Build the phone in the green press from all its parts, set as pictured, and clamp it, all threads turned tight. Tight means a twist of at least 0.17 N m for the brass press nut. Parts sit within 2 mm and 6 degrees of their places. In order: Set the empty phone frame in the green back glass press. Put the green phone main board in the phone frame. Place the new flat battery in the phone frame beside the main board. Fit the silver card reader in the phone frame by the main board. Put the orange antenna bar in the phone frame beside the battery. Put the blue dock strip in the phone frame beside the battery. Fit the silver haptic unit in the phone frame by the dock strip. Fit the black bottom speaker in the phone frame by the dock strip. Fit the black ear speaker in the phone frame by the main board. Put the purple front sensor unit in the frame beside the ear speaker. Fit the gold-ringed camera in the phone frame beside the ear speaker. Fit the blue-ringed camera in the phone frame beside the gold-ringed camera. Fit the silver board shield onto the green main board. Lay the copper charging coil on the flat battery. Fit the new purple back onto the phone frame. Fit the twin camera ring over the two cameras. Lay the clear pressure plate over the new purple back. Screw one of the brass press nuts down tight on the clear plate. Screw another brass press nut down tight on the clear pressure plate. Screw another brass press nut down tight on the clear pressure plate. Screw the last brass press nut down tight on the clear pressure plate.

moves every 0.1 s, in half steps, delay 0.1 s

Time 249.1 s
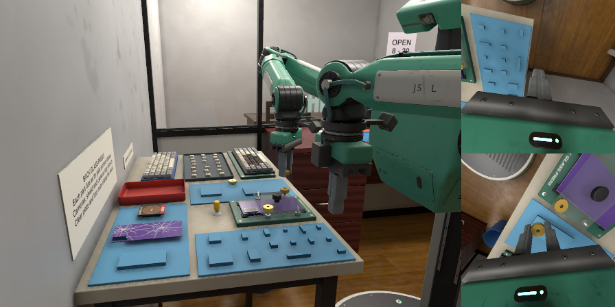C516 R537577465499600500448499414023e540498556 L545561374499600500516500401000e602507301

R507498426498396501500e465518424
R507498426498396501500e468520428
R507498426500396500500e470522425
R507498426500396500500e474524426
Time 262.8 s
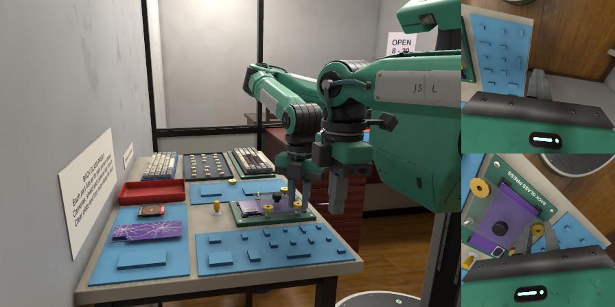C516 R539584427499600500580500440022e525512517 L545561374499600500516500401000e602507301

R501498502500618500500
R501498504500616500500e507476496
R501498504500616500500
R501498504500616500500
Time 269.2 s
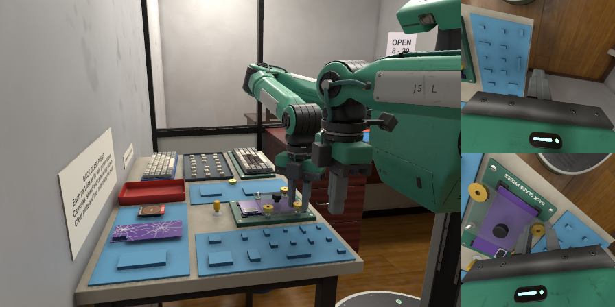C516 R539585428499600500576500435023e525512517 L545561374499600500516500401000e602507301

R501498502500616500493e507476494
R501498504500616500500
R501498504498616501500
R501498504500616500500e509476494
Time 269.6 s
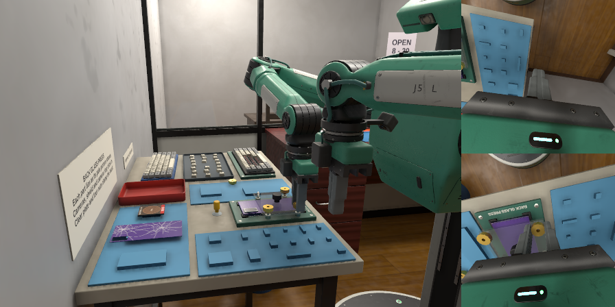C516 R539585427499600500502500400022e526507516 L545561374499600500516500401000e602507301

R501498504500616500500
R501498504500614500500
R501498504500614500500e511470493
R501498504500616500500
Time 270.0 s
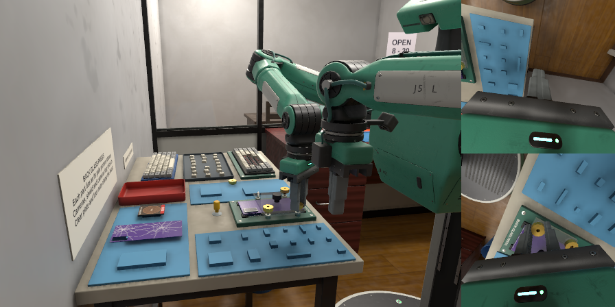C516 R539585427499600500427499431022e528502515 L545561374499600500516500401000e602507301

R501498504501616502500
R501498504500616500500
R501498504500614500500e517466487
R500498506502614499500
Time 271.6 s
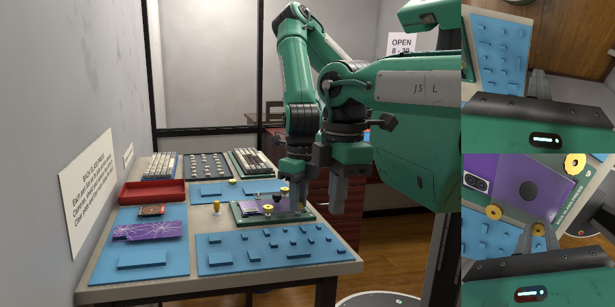C516 R539584427499600499574501567022e548471500 L545561374499600500516500401000e601507301

R500498506502454501508
R501498504500410500500
R502500501500390500500
R502500501500386500500
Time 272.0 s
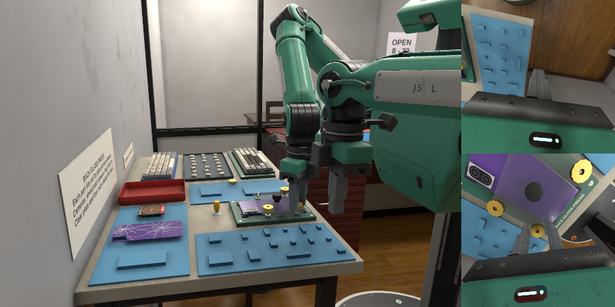C516 R539584428499600500553501585030e545474502 L545561374499600500516500401000e601507301

R502498499500384500500
R502498499500384500500
R502498501500386500500e472542520
R502498501500386500500
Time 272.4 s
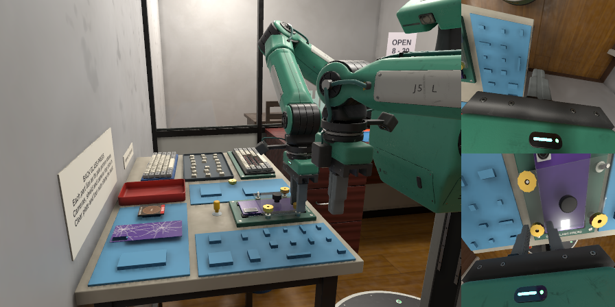C516 R539584427499600500473500596030e537484508 L545561374499600500516500401000e602507301

R502498501500384500500
R501498502500384500500e479540514
R501498502500386500500
R502498501500384500500
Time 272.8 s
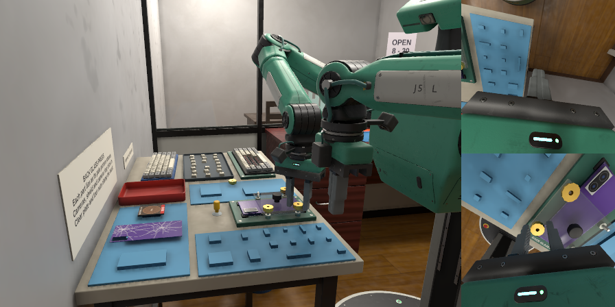C516 R539584428499600500411499545030e532492512 L545561374499600500516500401000e602507301

R502500501500384500500e482536511
R502500501499384498500
R502498501499386498500e488532507
R501498502500386500500
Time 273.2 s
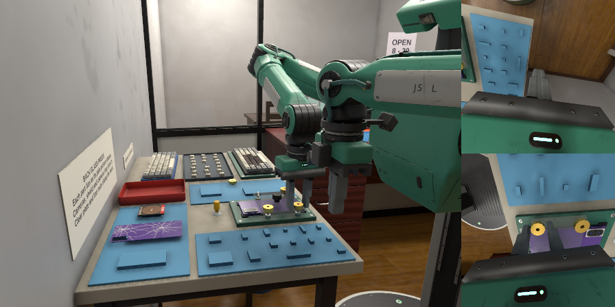C516 R539584427499600500407499464030e529499514 L545561374499600500516500401000e602507301

R501498502498386501500
R503500503500384500500e489528507
R502498501500384500500
R502498501500384500500
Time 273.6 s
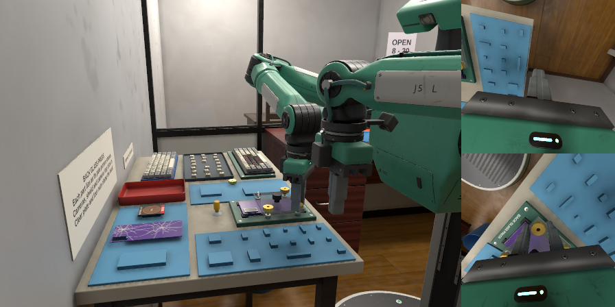C516 R539584428499600500464499407030e527505516 L545561374499600500516500401000e602507301

R501498502500386500500e493524504
R501500502500384500500
R502498499500384500500
R502498501500386500500e494524502
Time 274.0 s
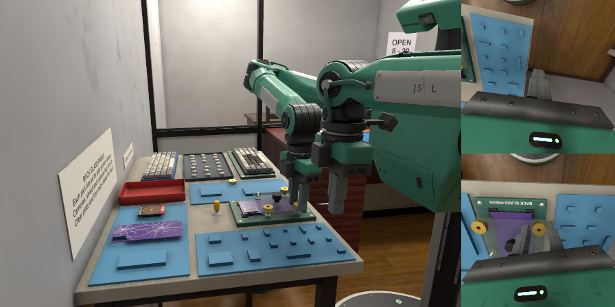C516 R539584428499600500546500411030e525510517 L545561374499600500516500401000e602507301

R501498502500384500500
R503498503500392500500e496516501
R502500501500432500500
R502498501499482502488
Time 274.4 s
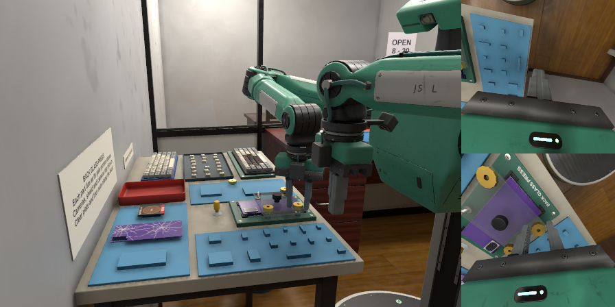C516 R539585428499600500596501472030e524515518 L545561374499600500516500401000e602507301

R501498502500542500500
R501498502500588500500
R501498502500610500500e505480497
R501498502500616500500
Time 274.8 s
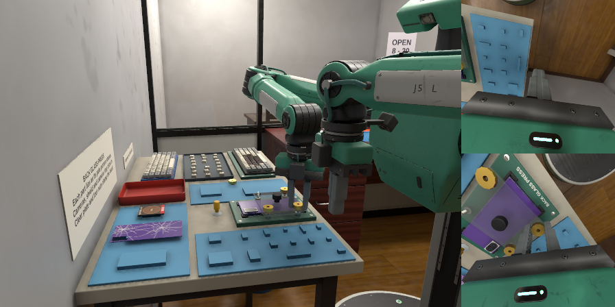C516 R539585428499600500589501454023e524514518 L545561374499600500516500401000e602507301

R501498502500616500494
R501498502501616502500
R501498502501616502500e507474496
R499498504500616500500
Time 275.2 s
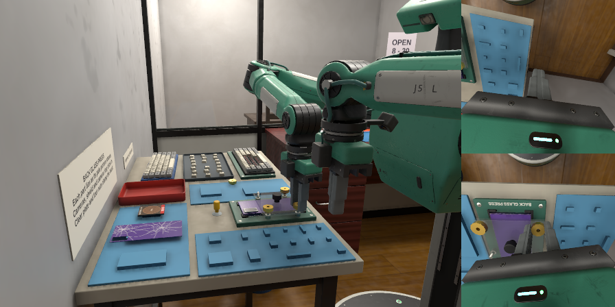C516 R539585427499600500525500403022e525510517 L545561374499600500516500401000e602507301

R499498504500614500500
R499498504501614502500e509470494
R499498504501616502500
R499498504501616502500
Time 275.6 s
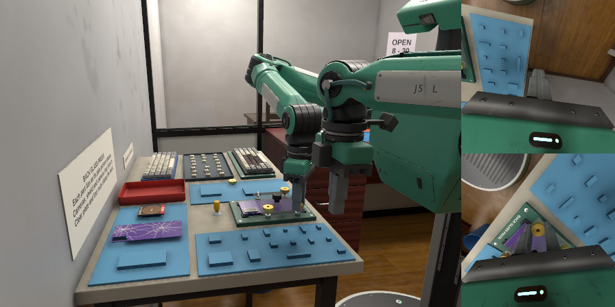C516 R539585427499600500445499416022e527504516 L545561374499600500516500401000e602507301

R499498504500616500500e512470493
R500498506500616500500
R500498506502614501500
R500498506502614501500e517466485
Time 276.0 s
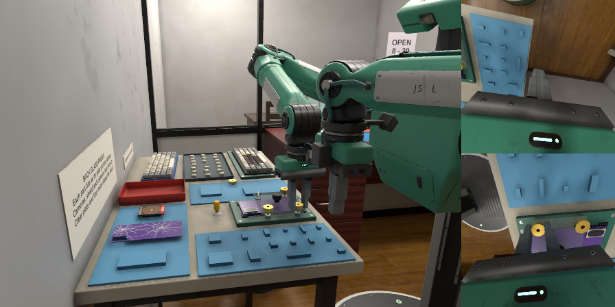C516 R539584427499600499401499485022e530498514 L545561374499600500516500401000e602507301

R500498506502616499500
R502498506500618500500
R502498506501616502500e522460482
R502498506502616499500
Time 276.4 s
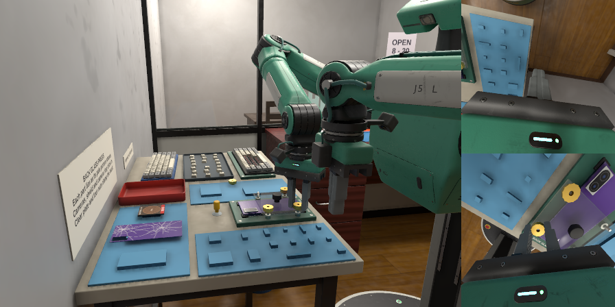C516 R539584427499600499423500564022e533491512 L545561374499600500516500401000e602507301

R502498506502614499500
R502498506502616499500e528456474
R500498506502618501500
R499498504501612502500
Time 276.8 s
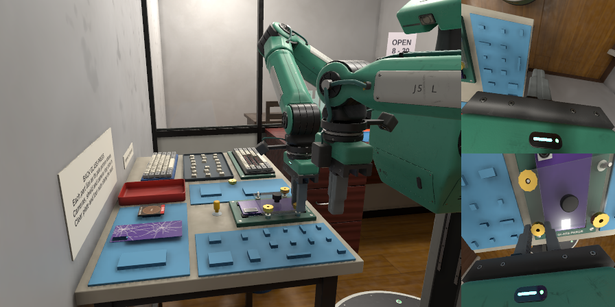C516 R539584427500600499494501600024e538482508 L545561374499600500516500401000e602507301

R500498506501572502500
R502498506500528500492
hold
hold
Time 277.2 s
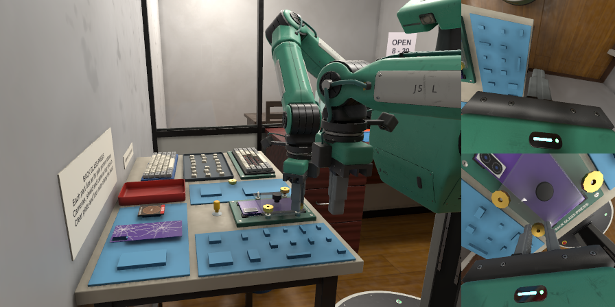C516 R539584427499600499546501589023e543476504 L545561374499600500516500401000e601507301

hold
hold
R501498504502522499500
R501498504502544499500
R501498504500536500500
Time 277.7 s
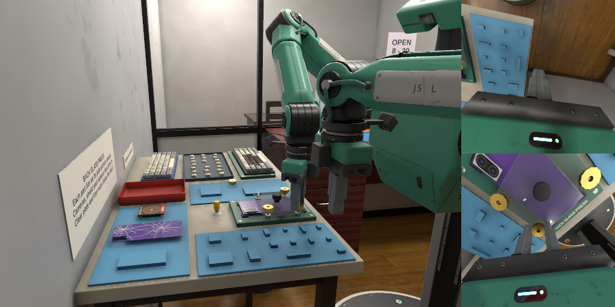C516 R539584427499600500554501584023e543476503 L545561374499600500516500401000e602507301

R503498503500516500504
hold
hold
hold
hold
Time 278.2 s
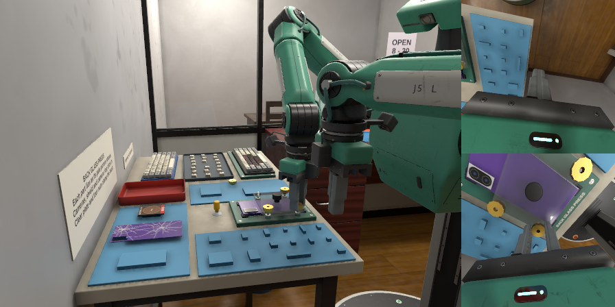C516 R539584427499600499563501577023e545474502 L545561374499600500516500401000e602507301

R503498503500500500510
R503498503500500500507
hold
hold
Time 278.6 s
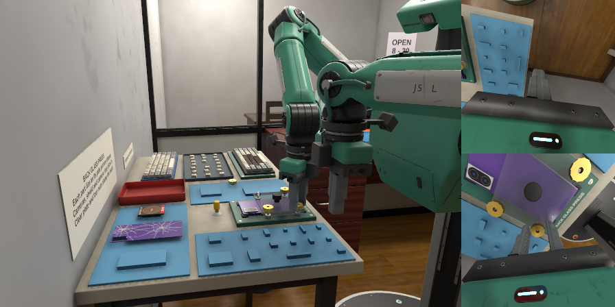C516 R539584428499600500564501577030e545474502 L545561374499600500516500401000e602507301

R501494502
R501486502
R502478501
R502476501
R498476507500494500500
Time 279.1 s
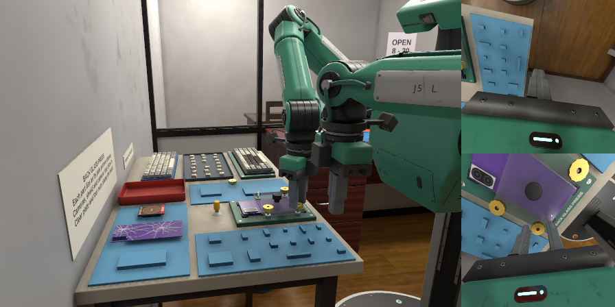C516 R539582428499600499564501577030e545473503 L545561374499600500516500401000e602507301

R490476517500484500500
R480482532500466500505
R466490552500444500500
R455498570500430500500
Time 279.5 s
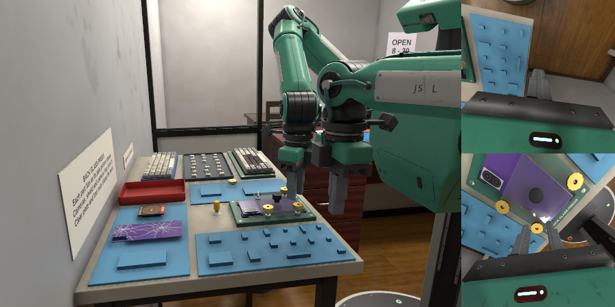C516 R537578431499600500553501584035e545473509 L545561374499600500516501401000e602507301

R446498583500426500500
R441498588500424500500
R439498589501424502500e491542598
R439500589501422502500e498540592
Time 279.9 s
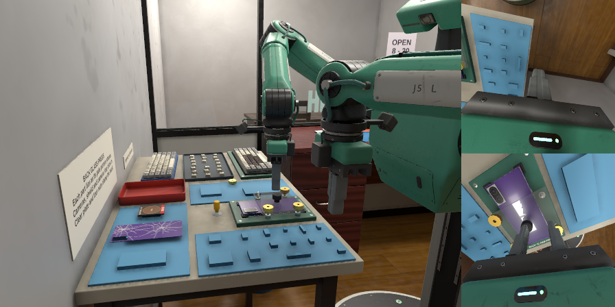C516 R526577447499600500504500600035e540481530 L545561374499600500516500401000e602507301

R439498589500422500500e501542589
R439498591500424500500
R437498591501424502500
R440500586501424502500
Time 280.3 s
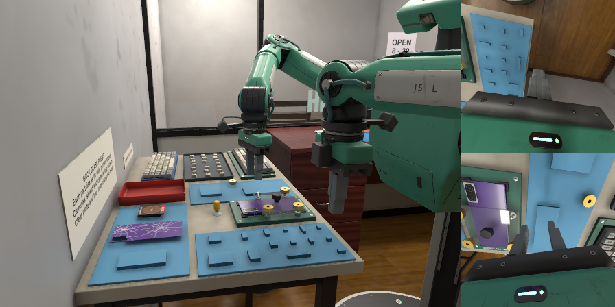C516 R513577466499600500451500587035e541490549 L545561374499600500516500401000e602507301

R445498579501424502500e513536557
R455502566500432500500
R469506548502446499500
R482518527502466501500
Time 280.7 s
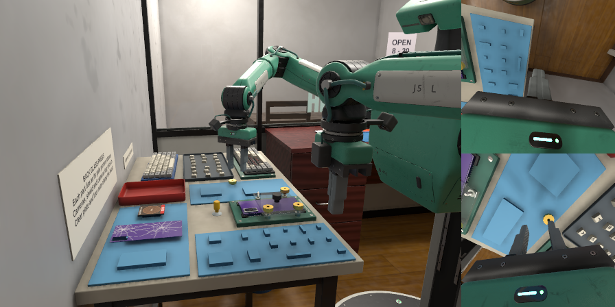C516 R502578484499600500413499550035e544498563 L545561374499600500516500401000e602507301

R492532510501484502500
R499536502
R502532501
R502520501
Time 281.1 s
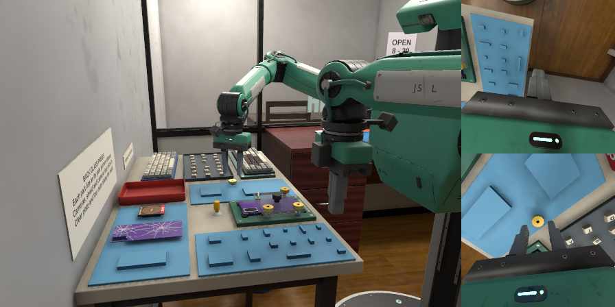C516 R499584487499600500406499535035e544503565 L545561374499600500516500401000e602507301

hold
hold
R502498499
hold
hold
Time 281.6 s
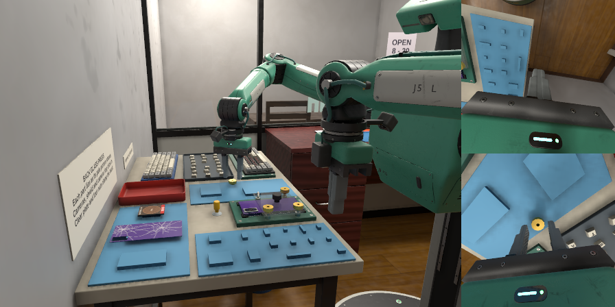C516 R499586487499600500407499536035e543504565 L545561374499600500516500401000e602507301

hold
R502498499
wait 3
R500500500500482500500
R500502500500466500500e495504495
R501502502500464500500
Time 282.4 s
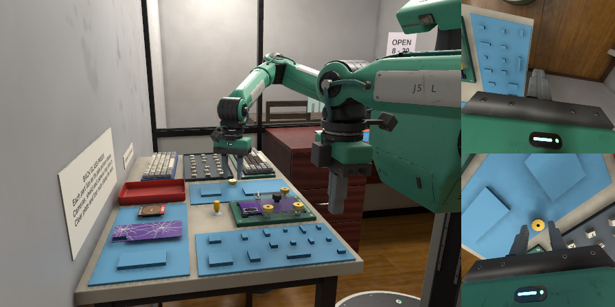C516 R499587487499600500405499531035e543504565 L545561374499600500516500401000e602507301

R502504501500470500500
R502516501500482500500
R500524500
R500520500
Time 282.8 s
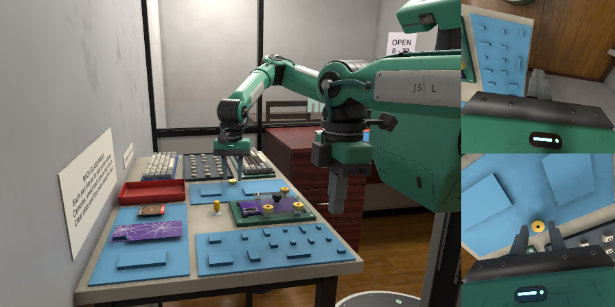C516 R499588487499600500401499510035e542505565 L545561374499600500516500401000e602507301

R502508499500502500484
hold
R502496501500500500500
hold
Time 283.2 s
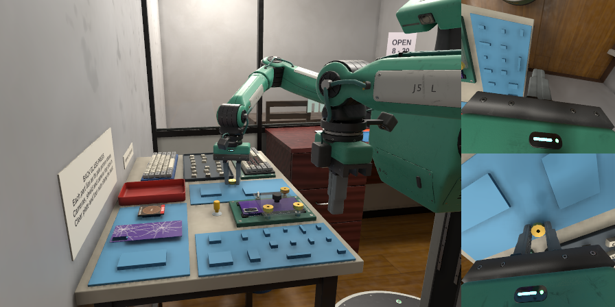C516 R499591487499600501401499511024e541507564 L545561374499600500516500401000e602507301

hold
R502498499500500500493
R502498499500500500504
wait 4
R502484501
R502468501
R502450499500496500500
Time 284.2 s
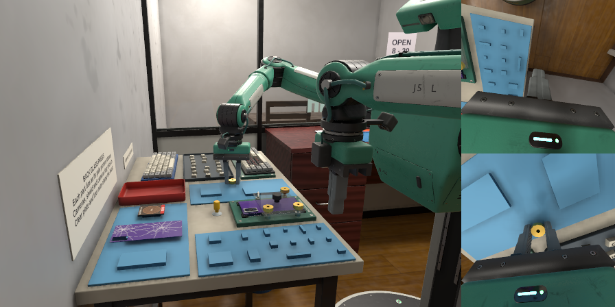C516 R499590487499600501401499510024e542506564 L545561374499600500516500401000e602507301

R503446497500488500500e508478498
R507460488500466500500e502484493
R515480477500440500500e495496489
R521492463500414500500e484508479
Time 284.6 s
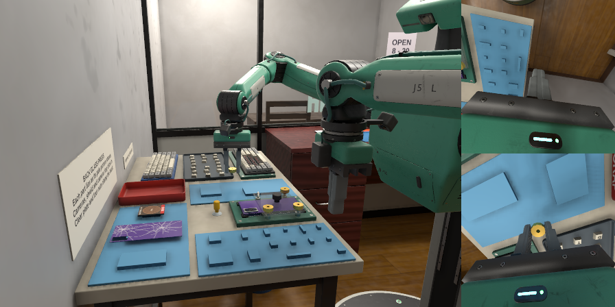C516 R500581486499600500400499499024e543502565 L545561374499600500516500401000e602507301

R525496454500398500500e481510474
R528498449500392500500e477512469
R530498449498390501500e479510466
R531498446498390501500
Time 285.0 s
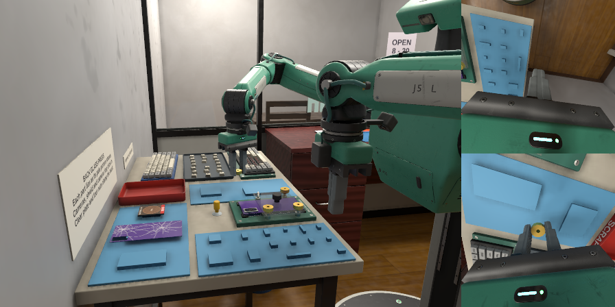C516 R504580477499600500424500435024e540504560 L545561374499600500516500401000e602507301

R531500446500390500500
R529500447500392500500e477514459
R530498449500390500500e478510458
R530498449498390501500e480510458
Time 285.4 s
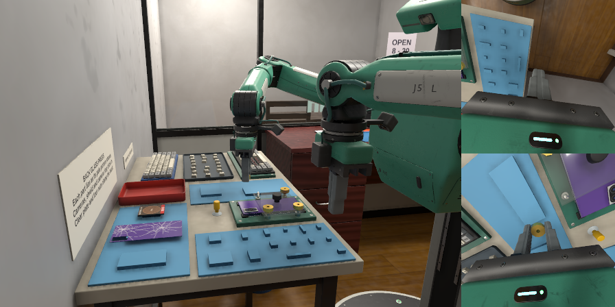C516 R510580465499600500493500400024e535506552 L545561374499600500516500401000e602507301

R528498449498392501500
R524498456500398500500
R520498466501406502500
R515502477501434502500e490510478
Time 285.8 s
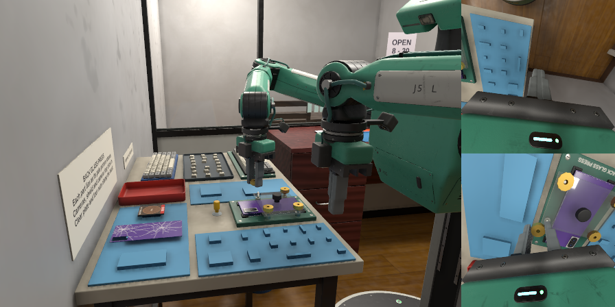C516 R515580454499600500566500424024e531509544 L545561374499600500516500401000e602507301

R509506487498460501500e494506487
R505510497
R502510501500496500500
R501506502
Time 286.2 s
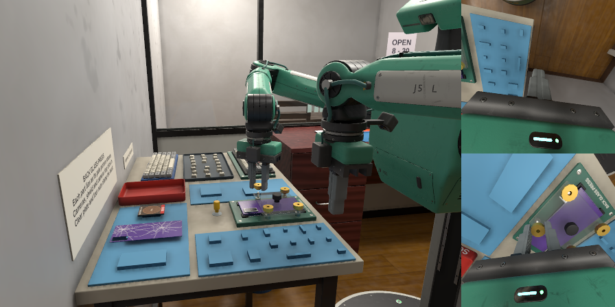C516 R517581450499600499587500451024e530510541 L545561374499600500516500401000e602507301

hold
R502500501500500500500
R503498503
hold
hold
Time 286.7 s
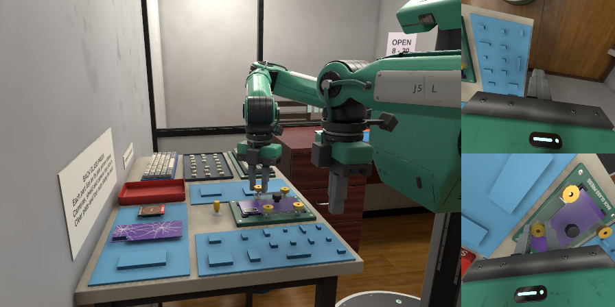C516 R517582450499600500587501451024e529511541 L545561374499600500516500401000e602507301

hold
R501498504
hold
hold
hold
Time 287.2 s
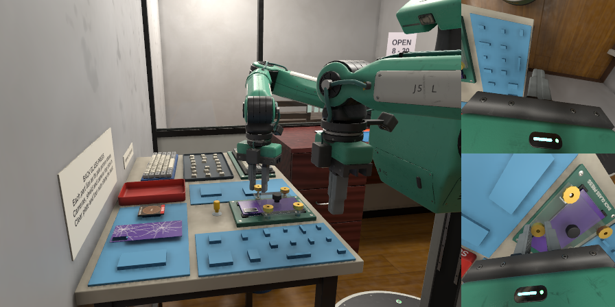C516 R517582451499600500587501451024e530511542 L545561374499600500516500401000e602507301

R501506502
R501512502500506500490
R502510501500546500500
R502504501500588500500
R501500502500610500500e503484495
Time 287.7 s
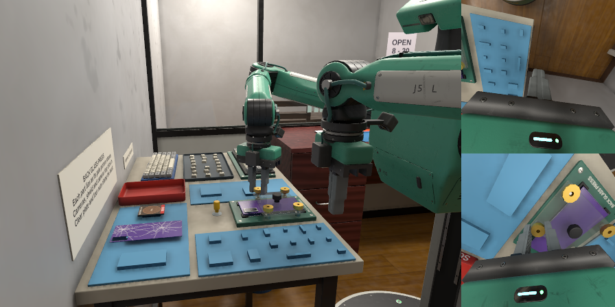C516 R516584451499600500580501440024e529512541 L545561374499600500516500401000e602507301

R501498504500616500500
R501498504500616500500e504478493
R501498504500614500500
R501498504500616500500e506476492
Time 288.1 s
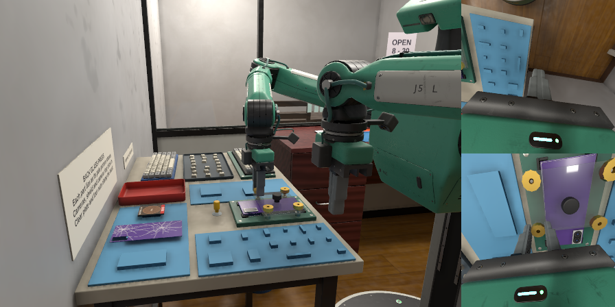C516 R517584451499600500511500401024e530508540 L545561374499600500516500401000e602507301

R501498504500616500500
R502498506500616500500
R502498506500614500500e506478492
R502498506500614500500
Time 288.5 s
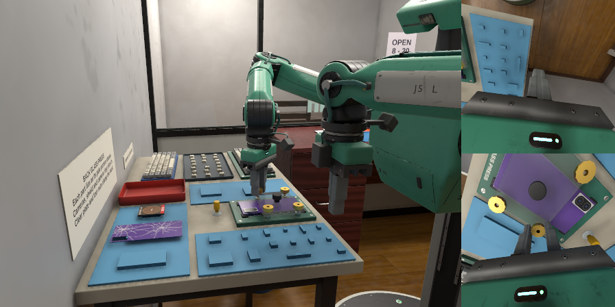C516 R517584450499600500434499425024e531503539 L545561374499600500516500401000e602507301

R502498506500616500500
R502498506500616500500e509472487
R502498508500616500500
R502498508500616500500
